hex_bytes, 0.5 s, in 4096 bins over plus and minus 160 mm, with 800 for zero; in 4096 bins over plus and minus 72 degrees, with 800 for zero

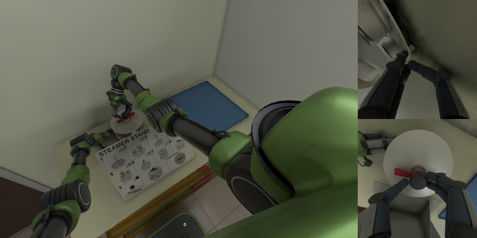R -307 659 558, 0 100 0, 51 0 86, 36, tips 0 -27 145, 12 26 146, -12 26 146. L -425 817 540, 42 48 76, -69 72 -7, 0, tips 0 -9 135, 12 -28 158, -12 -12 156. Base. Head -33 51. Camera 838, 0 78 62, 100 0 0

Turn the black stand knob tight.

80E8078137F57FAD48DEA80085D7EC8007CE8008007D8800800800800800800800FFF800800800800800800800800800800800800800800
